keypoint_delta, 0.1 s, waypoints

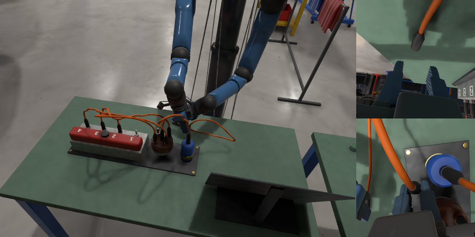R 61 776 739, 26 97 -3, -12 0 -99, 17. L 25 865 906, -63 71 31, -44 0 -90, 37. Base. Camera 930, 2 70 72, 100 -3 0

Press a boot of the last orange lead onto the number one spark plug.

R500500500497501484502501517 L500499500500501500500501500 B500500500
